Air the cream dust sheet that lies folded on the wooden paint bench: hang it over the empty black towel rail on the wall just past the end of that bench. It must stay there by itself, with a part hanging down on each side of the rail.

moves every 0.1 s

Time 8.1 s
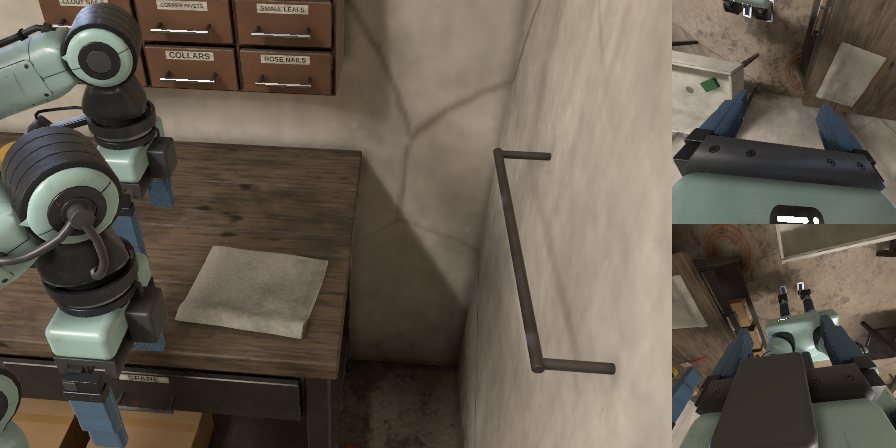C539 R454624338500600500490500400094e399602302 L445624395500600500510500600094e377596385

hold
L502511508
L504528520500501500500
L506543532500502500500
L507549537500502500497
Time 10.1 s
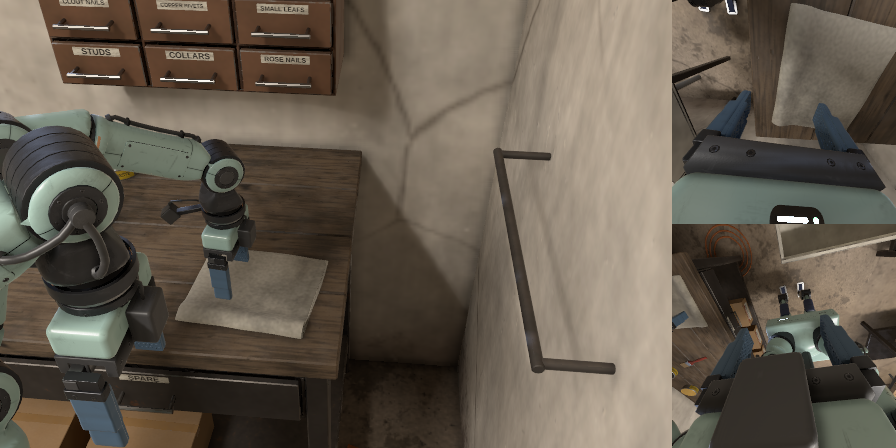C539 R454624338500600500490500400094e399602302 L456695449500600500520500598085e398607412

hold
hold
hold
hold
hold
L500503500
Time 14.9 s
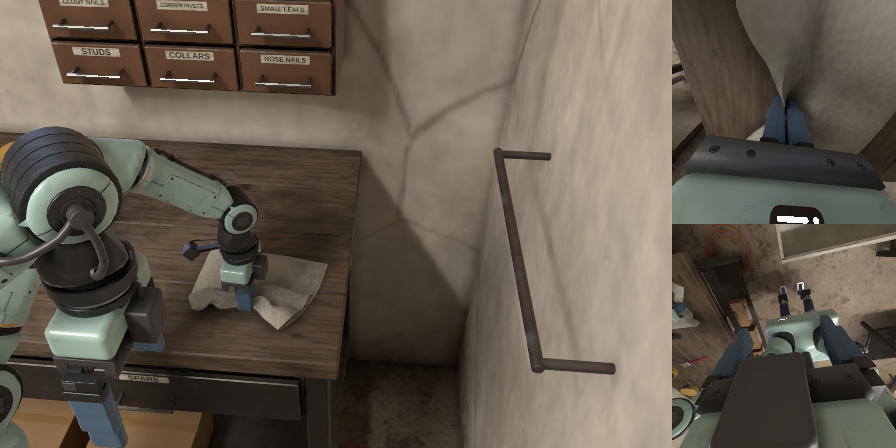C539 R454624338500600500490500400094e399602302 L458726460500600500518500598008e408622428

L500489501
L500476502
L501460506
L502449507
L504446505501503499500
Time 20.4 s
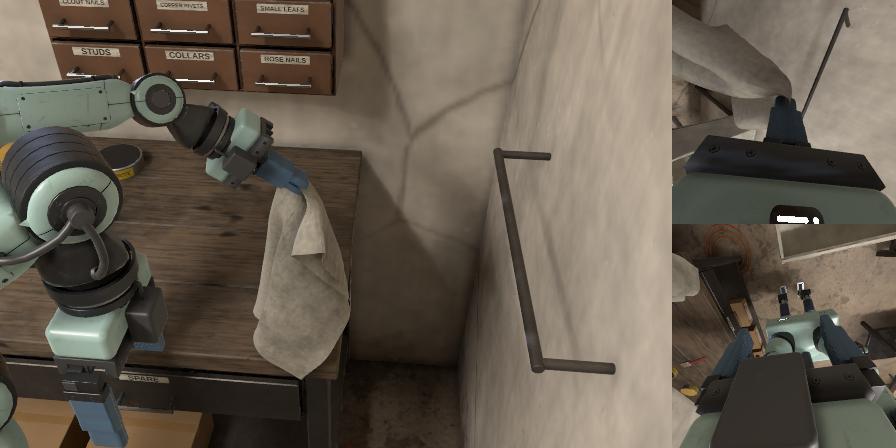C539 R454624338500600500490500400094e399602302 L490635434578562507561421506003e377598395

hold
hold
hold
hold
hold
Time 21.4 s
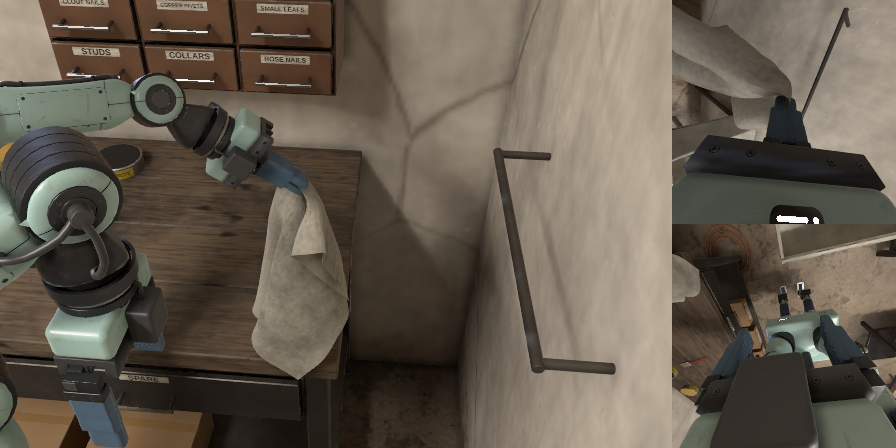C539 R454624338500600500490500400094e399602302 L490635434578562507561421506003e377598395

hold
hold
hold
hold
hold
hold
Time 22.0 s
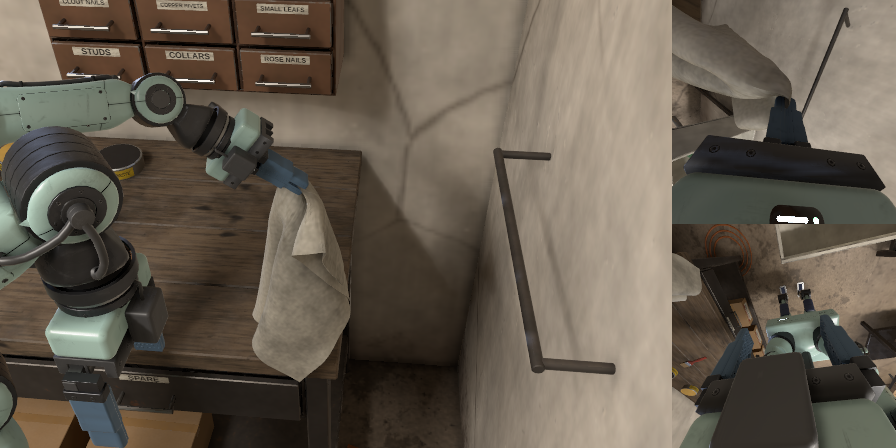C539 R454624338500600500490500400094e399602302 L490635434578562507561421506003e377598395

R503503505501499496500 L504495497500500498500
R507507510502497492500 L509489495500501495500
R512511517503495486500 L516482491500501492500
R516514520504495482500 L520477490500501490500
R518516523504494480500 L523475488501500489500
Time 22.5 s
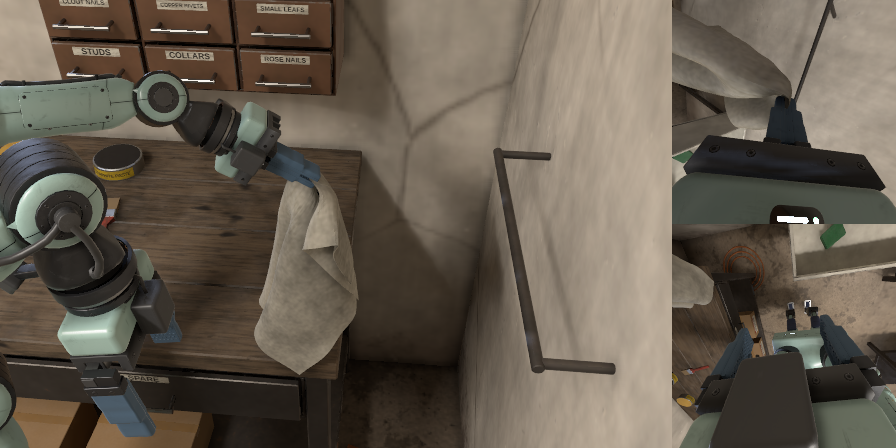C539 R458628344517598504496505400094e395600299 L495629431584554506554416505003e378598396

R518516524505494479500 L523474488501500488500
R518516524505494479500 L523474488501500488500
R517514524505494479500 L523473488500501489500
R517514525504494479500 L523473488500501489500
R517514525504493479500 L523473488500500489500
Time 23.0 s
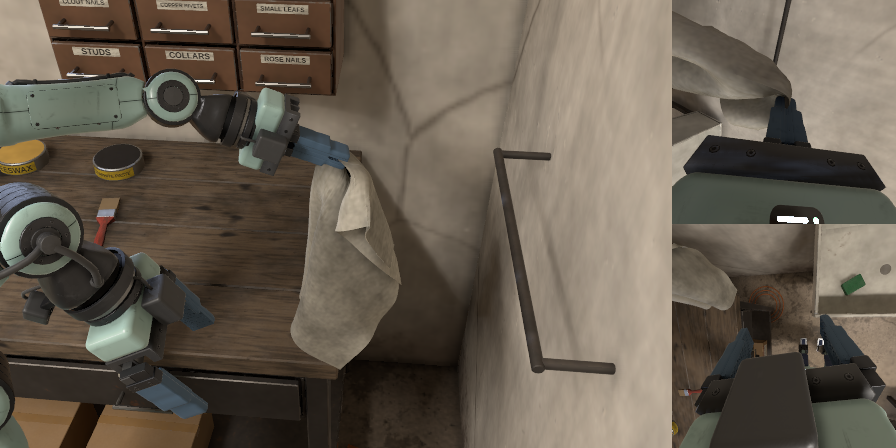C539 R466634353544589512507510401094e388598294 L505618427591541506540409504003e381599398

R517514525505493479500 L523474488501500488500
R517514524505493479500 L522474488501500488500
R517513524505494479500 L522474488501501488500
R517513525505494479500 L522474488500501489500
R516513526505494479500 L523474489500500489500
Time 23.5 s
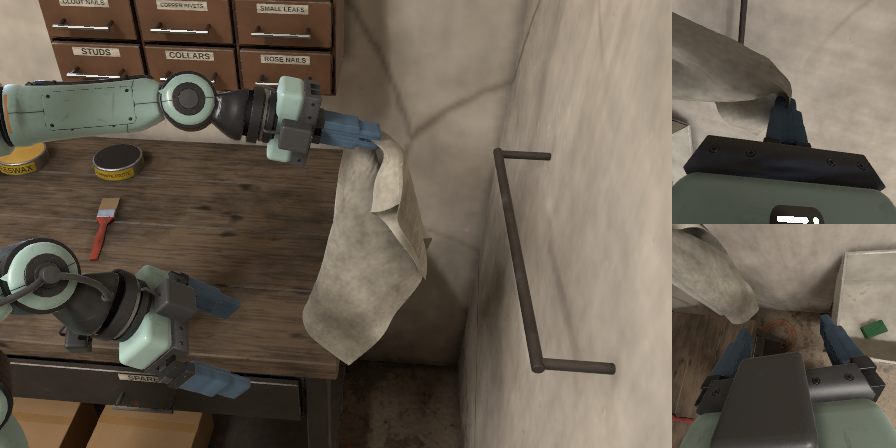C539 R474641365570567524522512403094e385597294 L516606421597523505522403503003e385600400

R516513525505494479500 L522473488501500488500
R515512525505493479500 L522473488501500488500
R514511524505493480500e480503539 L521474488501501488500
R512509521504494482500e476505545 L518478490500501491500
R508508517503496486500e477507543 L515482492500501492500
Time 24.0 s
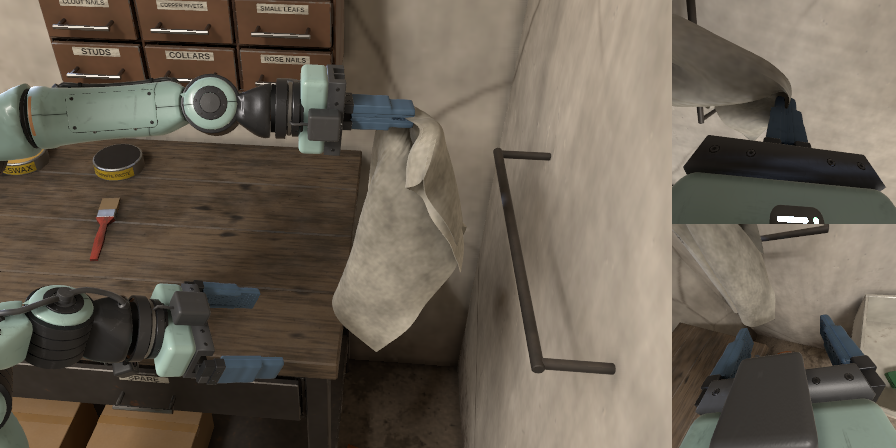C539 R481646376584541535534510407094e379598307 L525595416600506505506400503003e392601402

R507507512502497489500e490507529 L512485494500500494500
R507507512502497490500e504505516 L512487493500500494500
R508507513503496489500e520503503 L512484493501500493500
R508506517503495487500e529503498 L514483493500500493500
R509507518504495486500e533505499 L516482491500500492500
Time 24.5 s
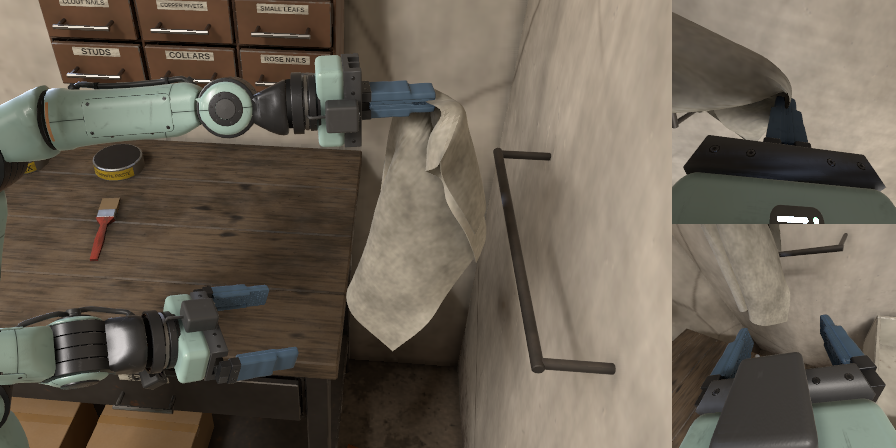C539 R484650382588525541541506409094e381600314 L530588413600497505497400502003e397602403

R510508521504495483500e536510507 L519479488500500491500
R510509522505494482500e537514513 L519475487501500489500
R510509520504494483500e535515514 L517478490501500491500e520504493
R507507516503495487500e529513511 L513483492501500493500e516503493
R504504510502497492500 L508489494500501495500e510501495
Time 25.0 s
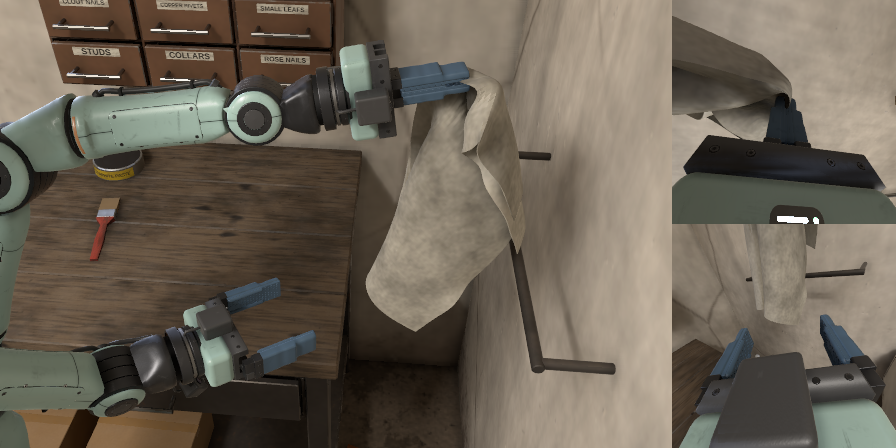C539 R488654390588502548548500412094e396605318 L538579409599484504484401502003e406604401

Le504501498
hold
hold
hold
hold
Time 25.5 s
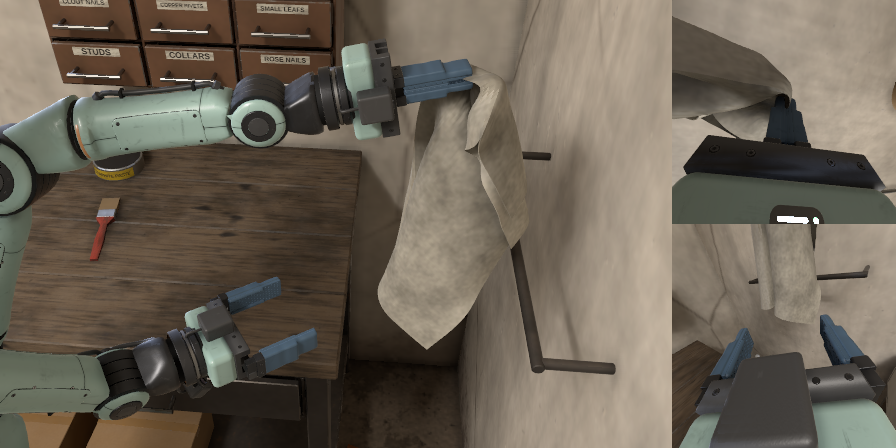C539 R488654391587500549549500413094e398606319 L538579408598482504482402502003e407605400

hold
hold
hold
hold
hold
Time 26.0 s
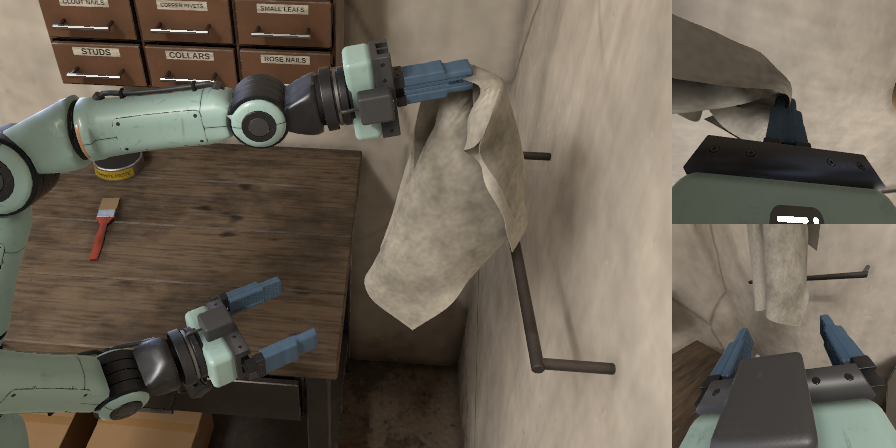C539 R488654391587500549549500413094e398606319 L538579408598483504482402502003e407605400

hold
hold
hold
hold
hold
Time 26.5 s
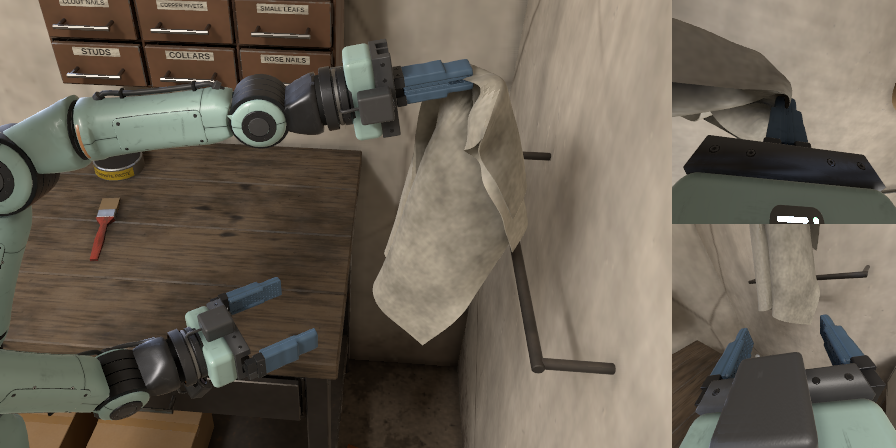C539 R488654391587500549549500413094e398606319 L538579408598483504482402502003e407605400

hold
hold
hold
hold
hold
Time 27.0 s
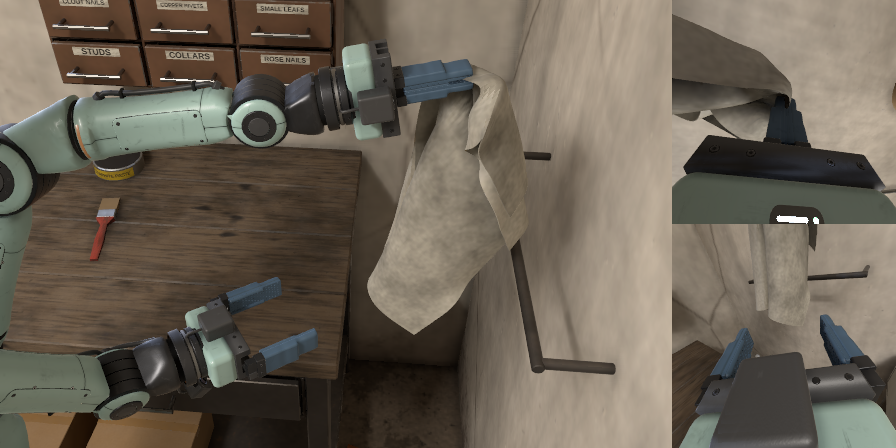C539 R488654391587500549549500413094e398606319 L538579408598483504482402502003e407605400

hold
hold
hold
hold
hold
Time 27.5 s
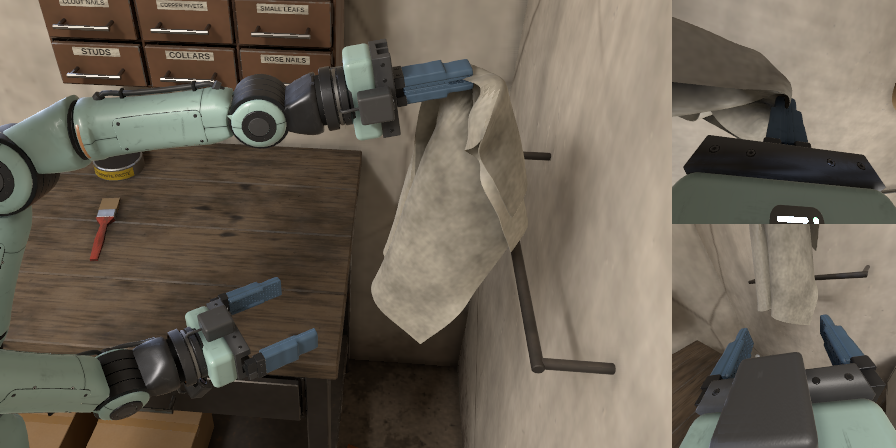C539 R488654391587500549549500413094e398606319 L538579408598483504482402502003e407605400

hold
hold
hold
hold
hold
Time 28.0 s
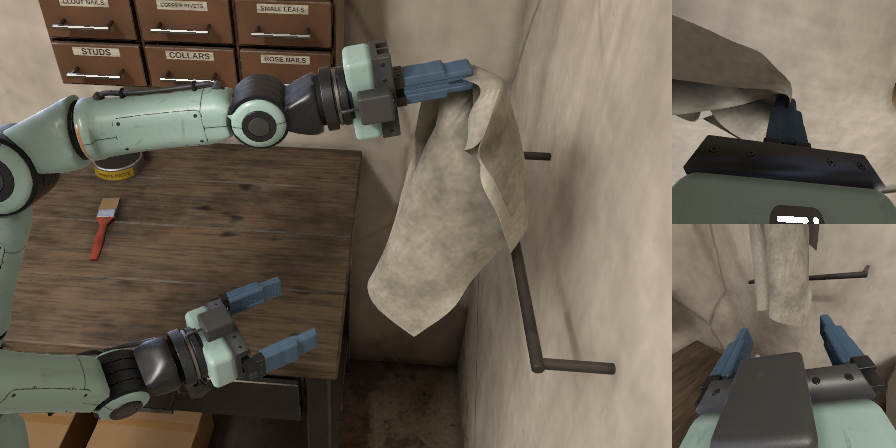C539 R488654391587500549549500413094e398606319 L538579408598483504482402502003e407605400

hold
hold
hold
hold
hold
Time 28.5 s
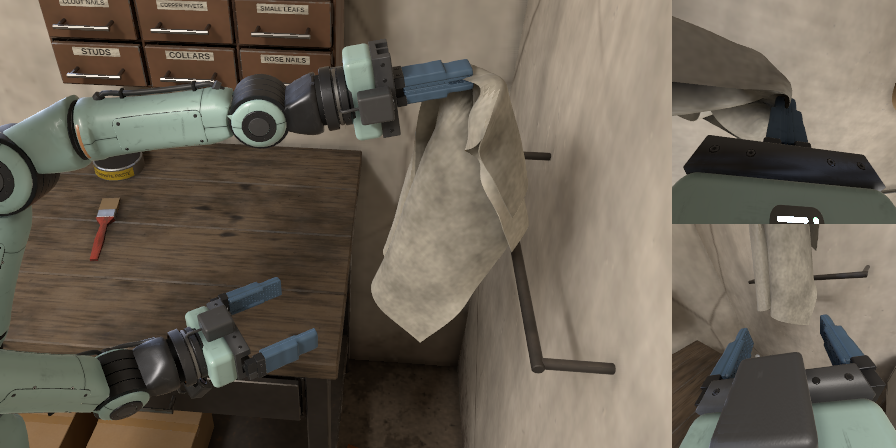C539 R488654391587500549549500413094e398606319 L538579408598483504482402502003e407605400

hold
hold
hold
hold
hold
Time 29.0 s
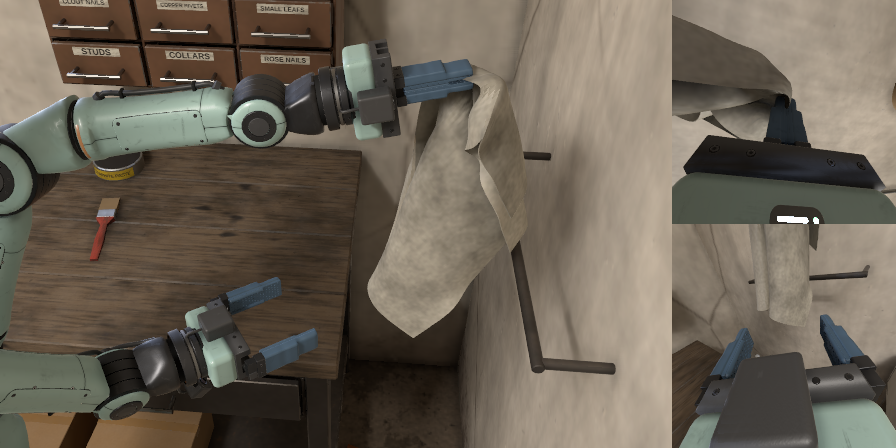C539 R488654391587500549549500413094e398606319 L538579408598483504482402502003e407605400

hold
hold
hold
hold
hold
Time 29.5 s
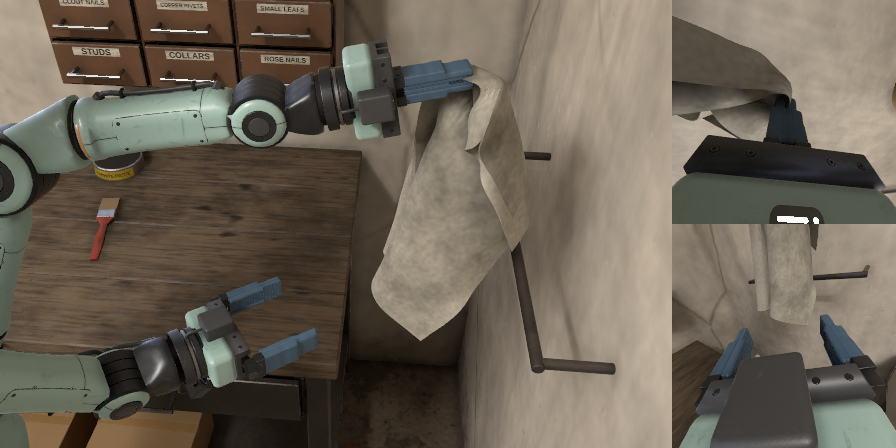C539 R488654391587500549549500413094e398606319 L538579408598483504482402502003e407605400

hold
hold
hold
hold
hold
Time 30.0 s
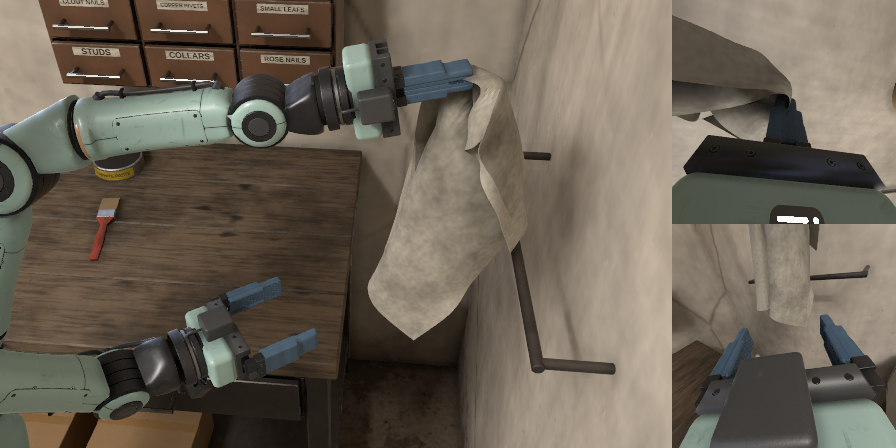C539 R488654391587500549549500413094e398606319 L538579408598483504482402502003e407605400

hold
hold
hold
hold
hold
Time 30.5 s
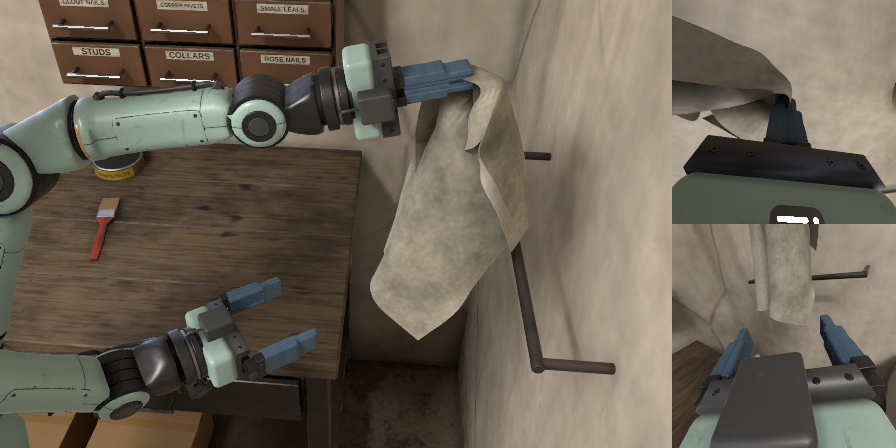C539 R488654391587500549549500413094e398606319 L538579408598483504482402502003e407605400

hold
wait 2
R509499507499500502500e507503500
R520498514498501503500e515507502
R534496524497501506500e525513505
R543496529495502508500e529519510
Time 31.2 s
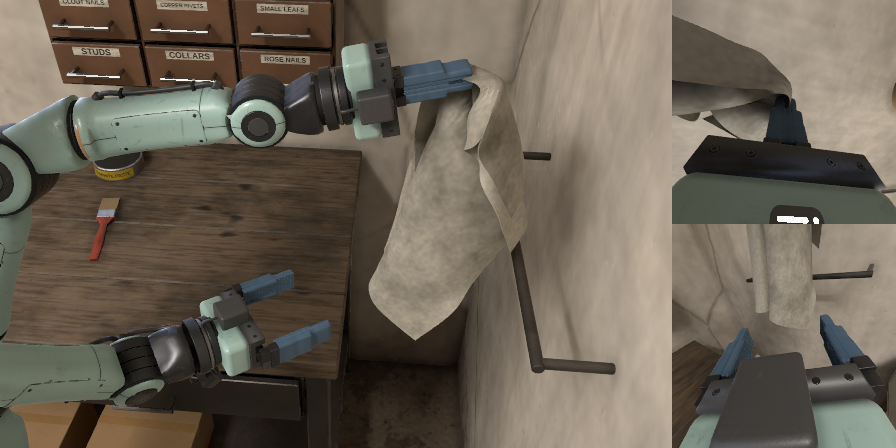C539 R494653395588504548548500412094e403609320 L538579408598483504482402502003e407605400

R549495533495502509500
R549497533495502509500 L500500500
R543498531497501506500
R538500527498500504500
R534503522
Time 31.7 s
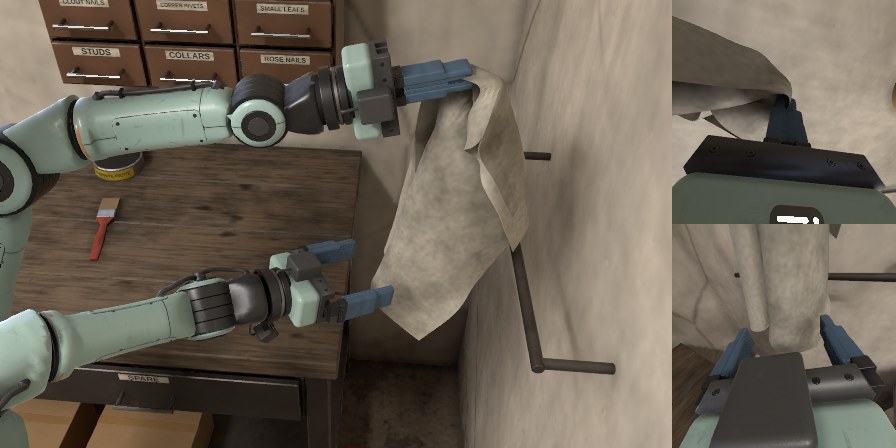C539 R515652408588517545546500411094e412621332 L538579408598483504482402502003e407605400

R534505519
R531505519
R529505519500500499462
R521503513
R512502506500500500460
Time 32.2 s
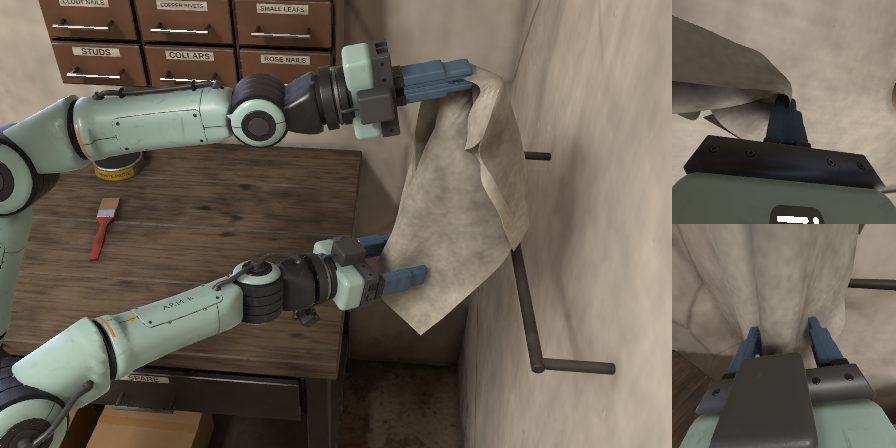C539 R528655416587517545546500411056e421639340 L538579408598483504483402502003e407605400

R505500501500500500490
R501500501500500500460
hold
R500500500
hold
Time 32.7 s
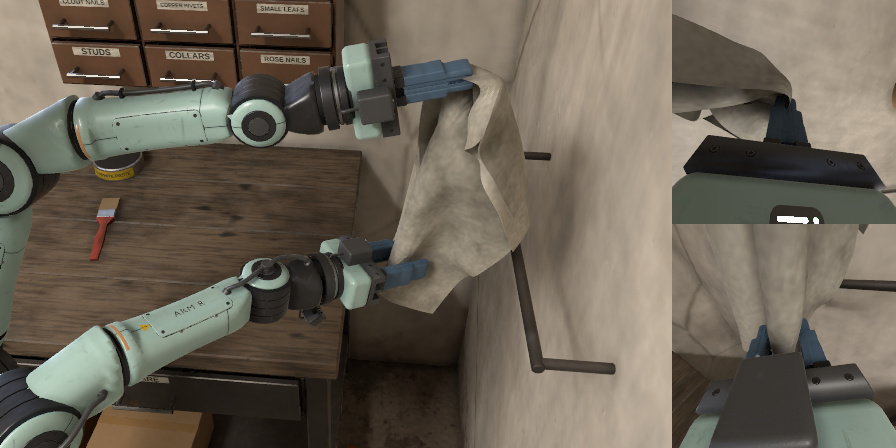C539 R530655417587517545546500411040e423641340 L538579408598483504482402502003e407605400

hold
hold
hold
hold
hold
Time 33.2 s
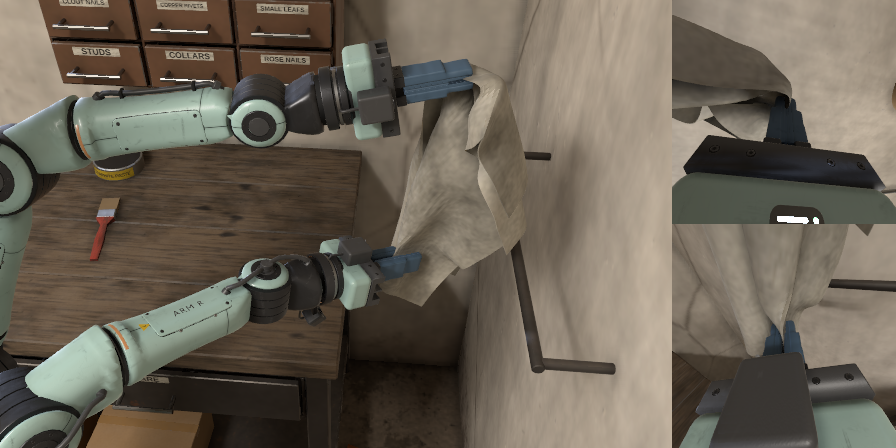C539 R530655417587517545546500411007e423641340 L538579408598483504482402502003e407605400

hold
hold
hold
hold
hold
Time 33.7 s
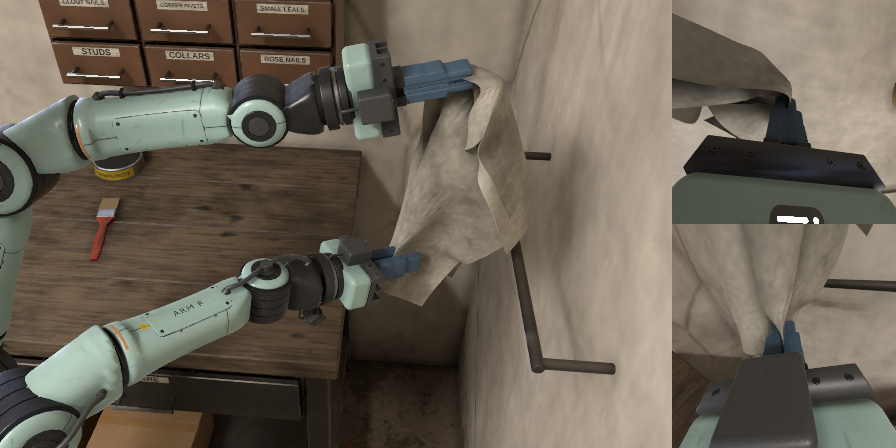C539 R530655417587517545546500411007e423640340 L538579408598483504482402502003e407605400

hold
hold
hold
hold
hold
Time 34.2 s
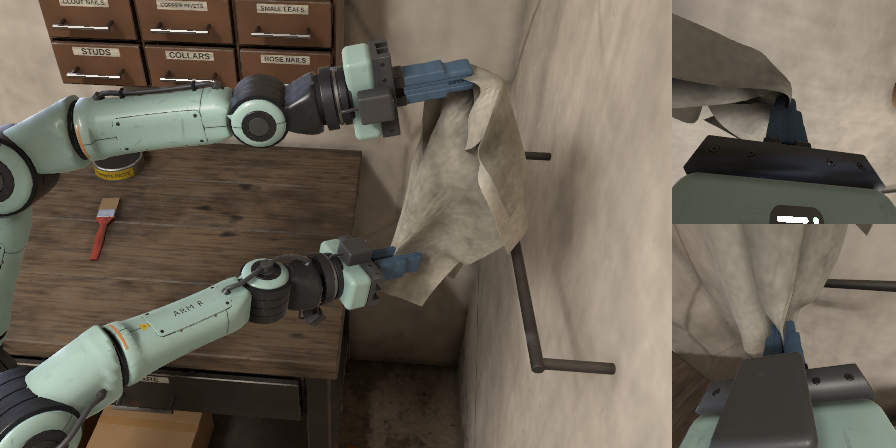C539 R530655417587517545546500411007e423640340 L538579408598483504482402502003e407605400

hold
hold
hold
hold
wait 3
R503497496 L508501499500500498500
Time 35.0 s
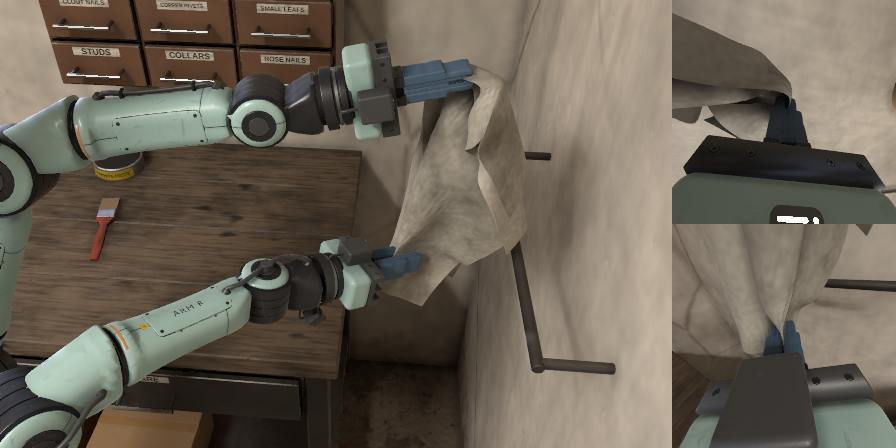C539 R530655417587517545546500411007e423640340 L538579408598483504482402502003e407605400

R506495493500499500500 L516502498500500496500
R511491487 L528504496500500493500
R514490485 L535504495500500491500
R515487482500499500500 L540505494499500490500
R516487482500498500500 L540505495499500490500
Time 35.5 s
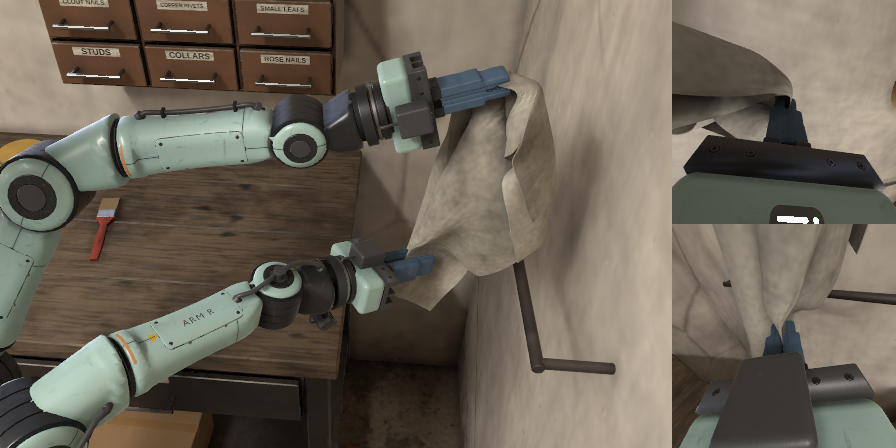C539 R534651411587517546547500412007e426640336 L550580407596473504473404502003e420610398

R516488482 L539507494499500490500
R516489482 L538509495500500491500
R515491480500499500500 L535515496
R515494479 L531520497500500498500
R514499478 L526525498500500501500
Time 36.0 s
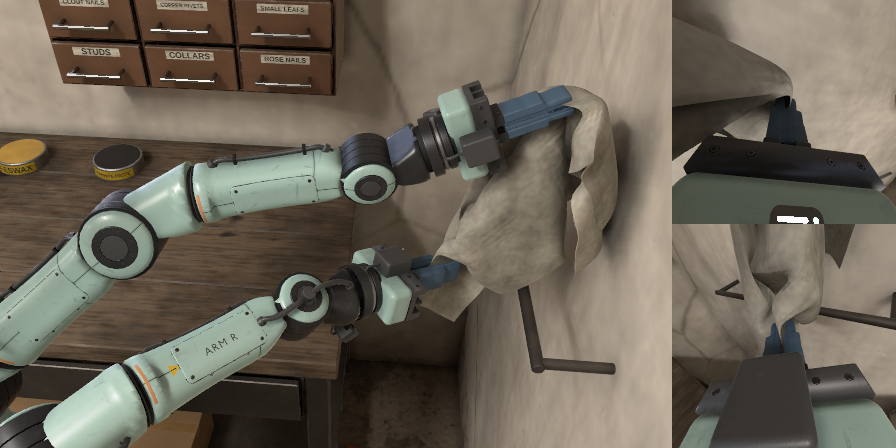C539 R540647404586517548548500412007e432640328 L565584404593463504463407503003e439626394

R513503478500499500500 L523527498500501502500
R512505477 L520529501500501503500
R512505478 L517530502500501503500
R510506481 L514527502501500503500
R508505485 L510521500501500503500
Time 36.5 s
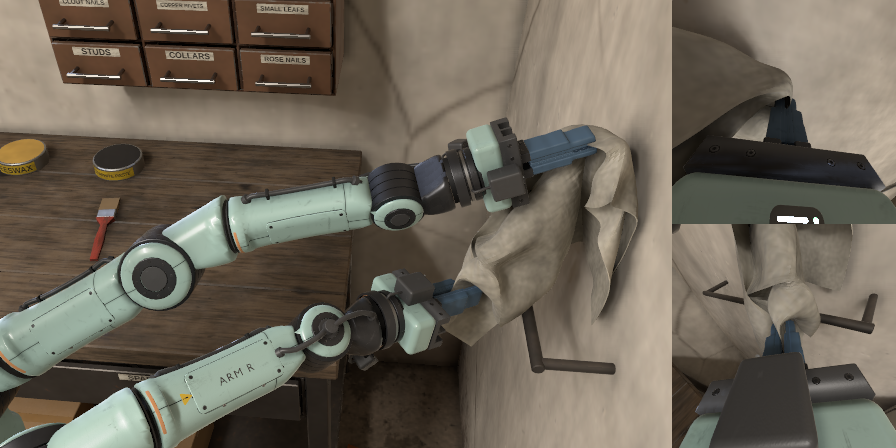C539 R546648394586517549549500413007e434639322 L574597404594467503467406504003e448638394

R504503490 L506512500
hold
hold
R500500501
hold
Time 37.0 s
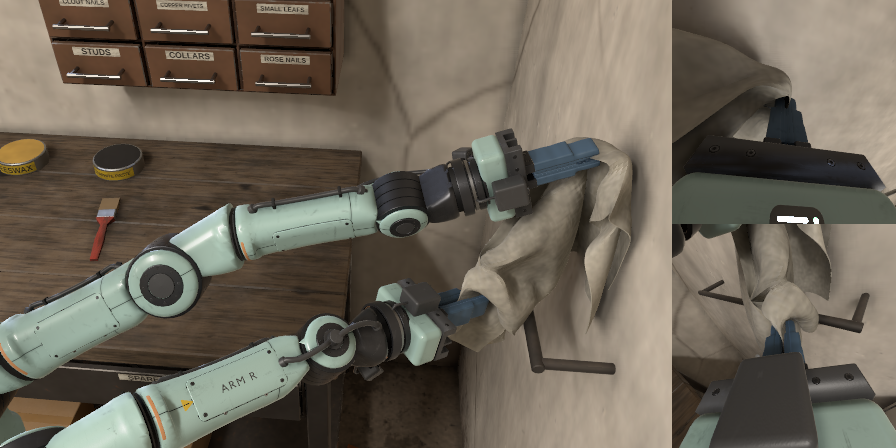C539 R547649391586517548549500413007e434638321 L577601404595469503469405503003e449640393

hold
hold
hold
hold
hold
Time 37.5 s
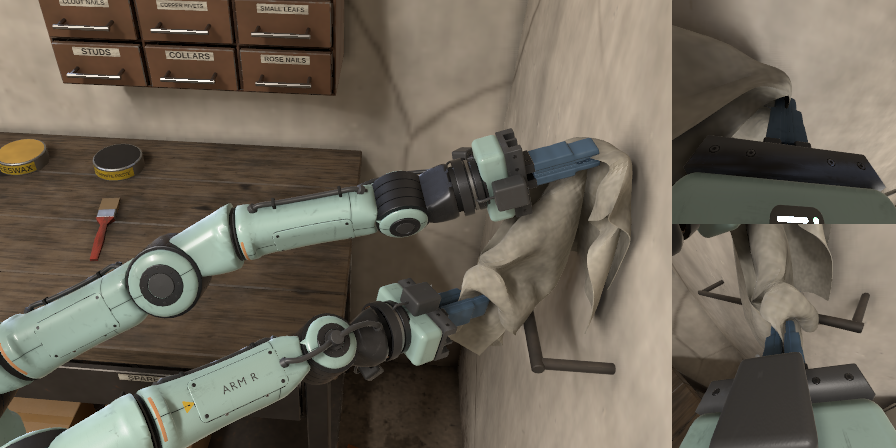C539 R548649391586517548549500413007e435638321 L576601404595469503469405503003e449640393

hold
hold
hold
hold
hold
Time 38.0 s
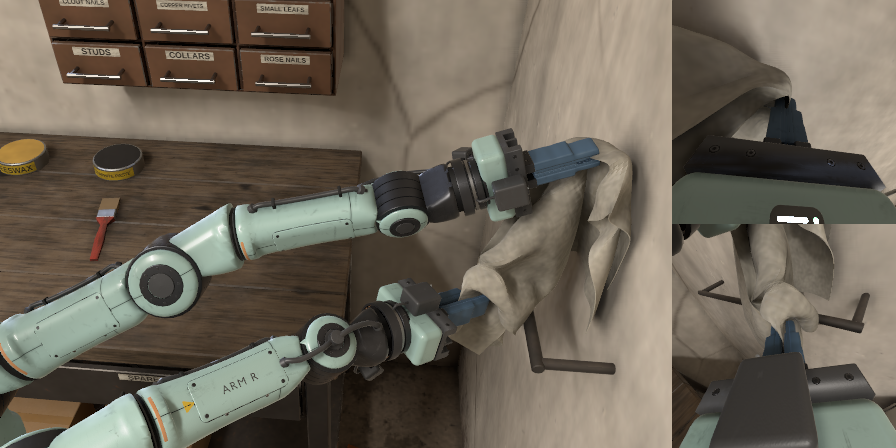C539 R548649391586517548549500413007e435638321 L576601404595469503469405503003e449640393

hold
hold
hold
hold
hold
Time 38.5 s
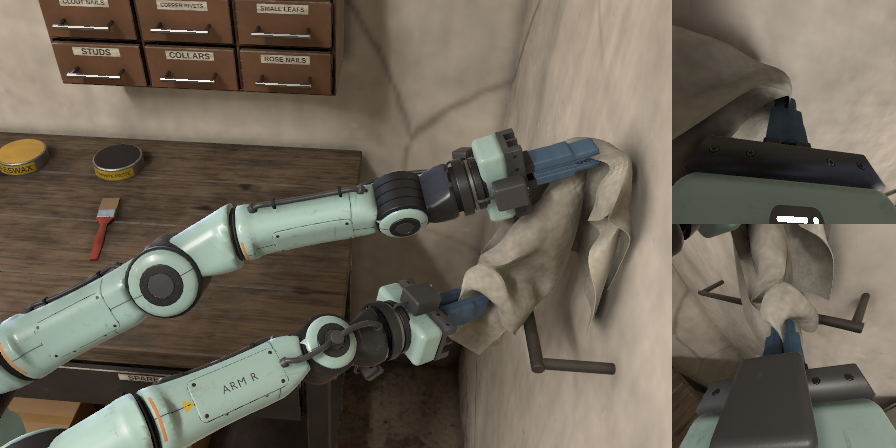C539 R548649391586517548549500413007e435638321 L577601404595469503469405503003e449640393

hold
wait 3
R500501500 L502507501500501501500
R500502499 L504516502500501503500
R500504499 L506528504501501506500
R500506498 L507534504501501507500
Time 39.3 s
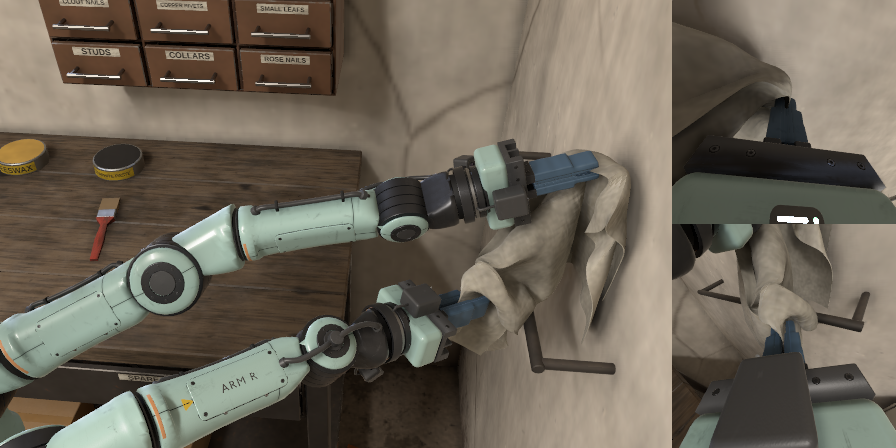C539 R548650390586517548549500413007e434638321 L578608405596473502473404503003e449641394

R501507498 L507537505501501508500
R500507498 L507538504501501508500
R501506498e492500513 L506537504501501508500
R500505497e491499515 L504536504501501507500e498503511
R501506497e492501514 L503535505501501507500e498504511
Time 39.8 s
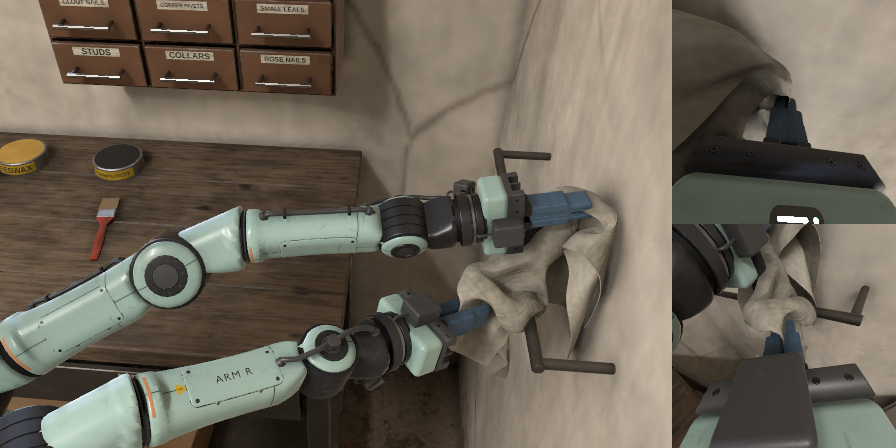C539 R548652389586517549549500413007e431637326 L581623407599484500484401502003e449642398

R501505498 L503534505501501507500e499505511
R501505498 L503530503501501507500e500506508
L502523502500500506500e500505506
R500503498 L501514501e500504503
L500506501e500502502
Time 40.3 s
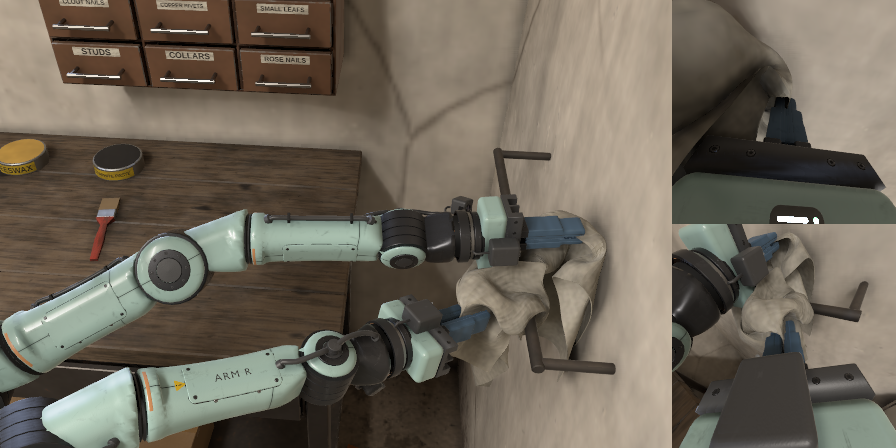C539 R548654388586517548549500413007e430638329 L582635408600493499493400501003e449644402

hold
hold
hold
hold
hold
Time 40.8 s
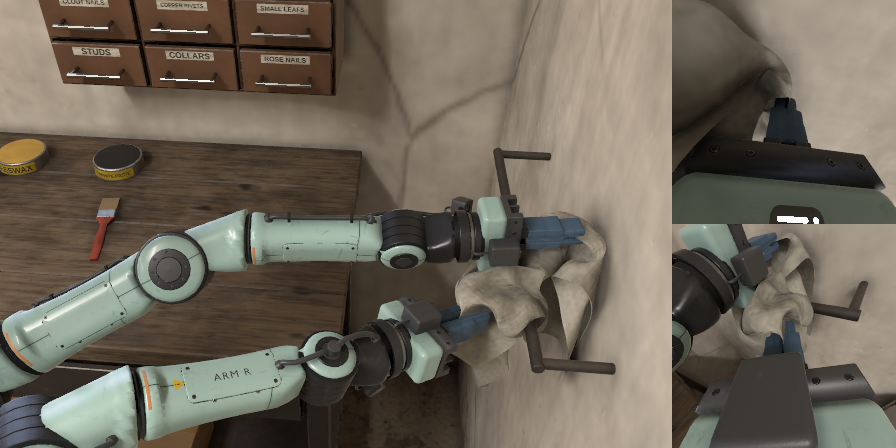C539 R548654388586517548549500413007e429638329 L582635408600493499493400501003e449644402

hold
R500500501
hold
hold
hold
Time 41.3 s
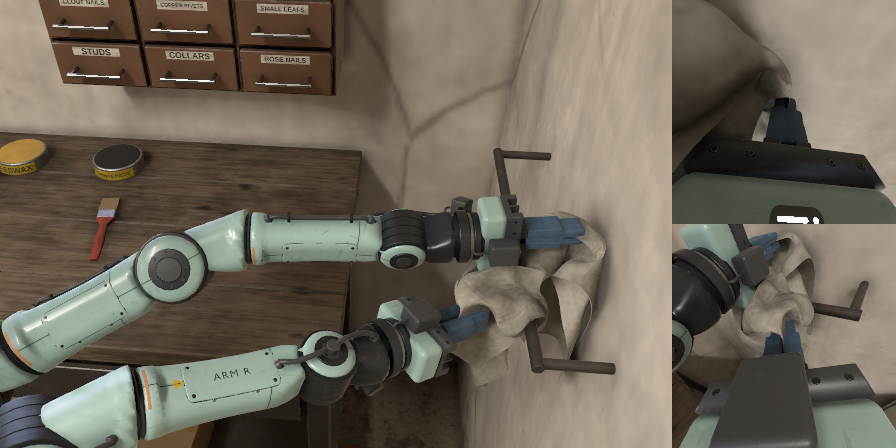C539 R548654389586517548549500413007e430638329 L582635408600493499493400501003e449644402

hold
hold
hold
hold
hold
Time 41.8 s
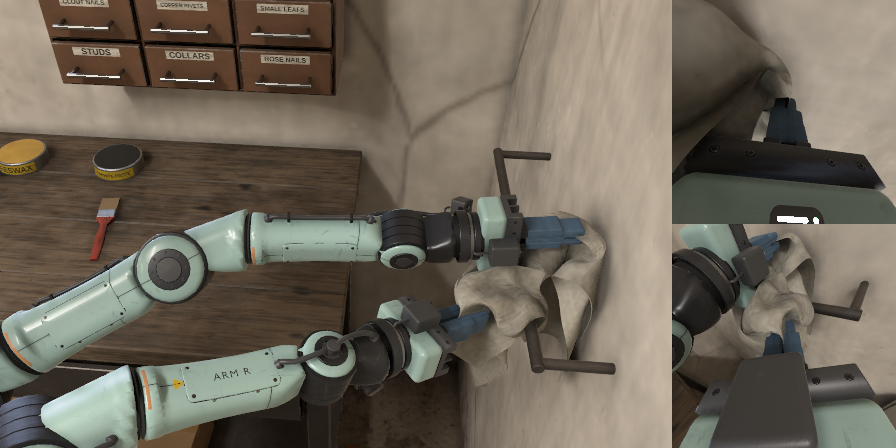C539 R548654389586517548549500413007e430638329 L582635408600493499493400501003e449644402

hold
L500499498500501502540
L499497499501500504540
L498496501501500505534
L496497502501500506500
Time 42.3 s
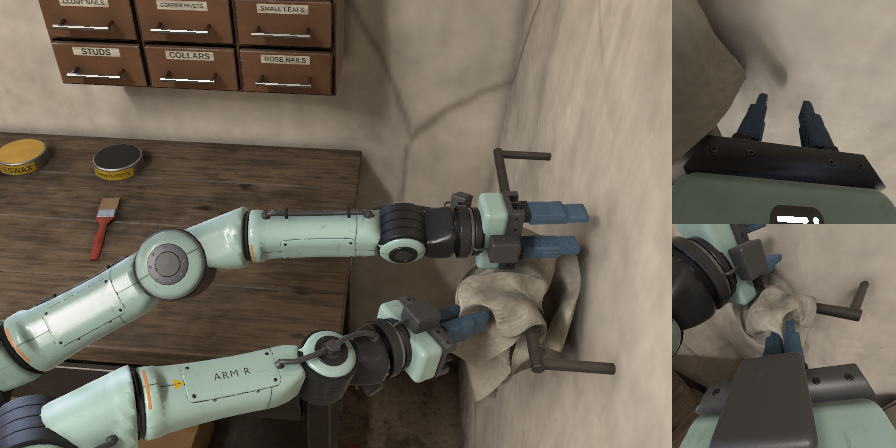C539 R548654389586517548549500413007e430638329 L581634408600498499498400500045e448645403

L492501502500500509500
L487503502501500513500e490490511
L482502502501500516500e486484512
L479501503502500516500e486484512
L484500502501500511500e489486507
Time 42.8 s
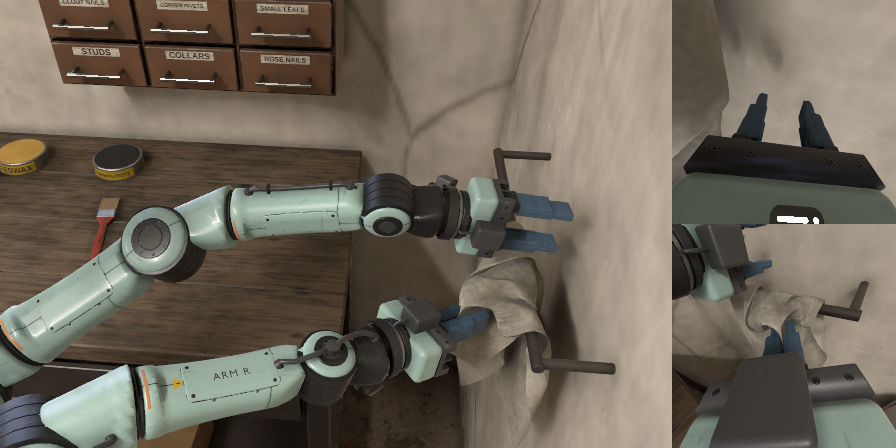C539 R548654389586517548549500413007e429638330 L575634409598518499518402498045e444640408

L492501500
hold
hold
L500499500
hold
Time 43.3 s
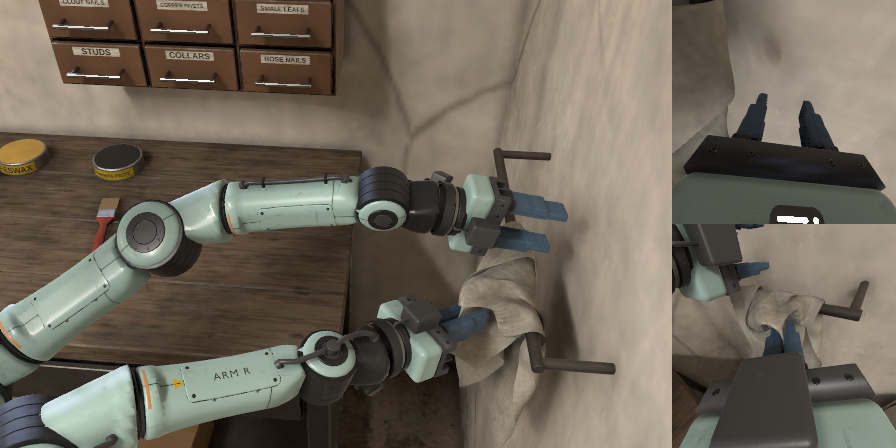C539 R548654389586517548549500413007e429638330 L574635409598521499521402498045e443639409

hold
hold
hold
hold
hold
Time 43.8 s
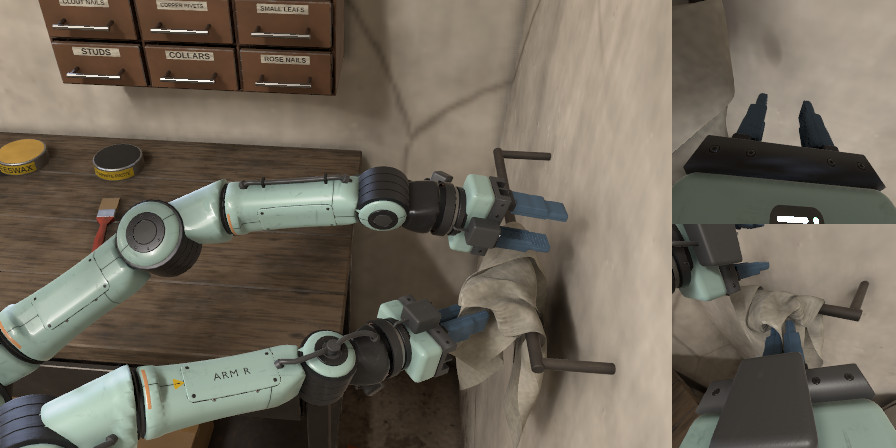C539 R548654389586517548549500413007e429638329 L574635409598520499520402498045e443639409

hold
hold
hold
hold
hold
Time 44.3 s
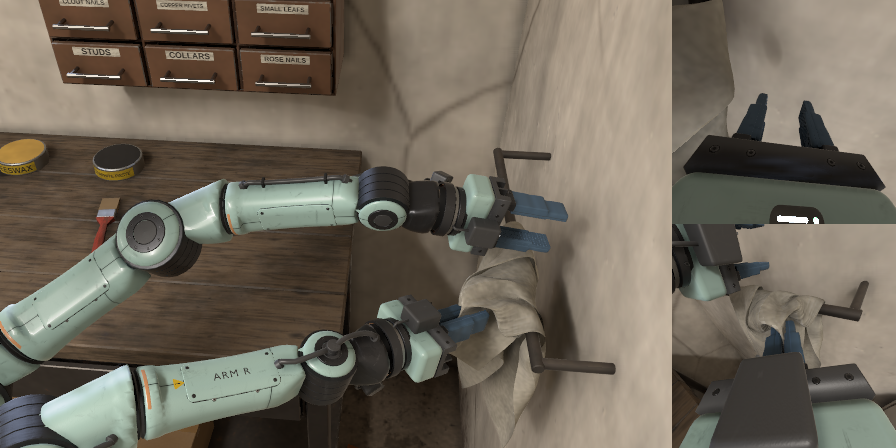C539 R548654389586517548549500413007e429638329 L574635409598520499520402498045e443639409

hold
hold
hold
hold
hold
